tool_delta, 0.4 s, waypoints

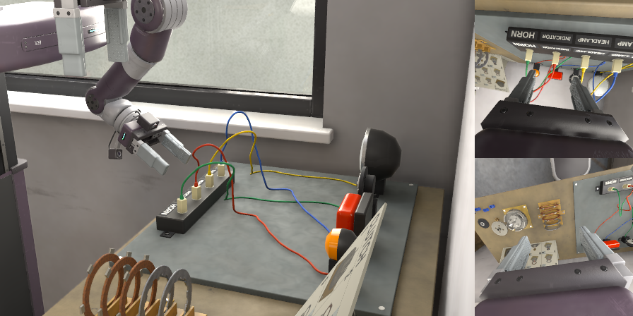R -190 138 778, 0 100 0, 34 0 94, 94. L -142 426 1162, 72 51 -47, 54 0 84, 67. Base. Camera 531, 0 34 94, 100 1 0

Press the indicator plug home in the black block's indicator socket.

R500500500500500500500 L494500490500502500527 B500500500
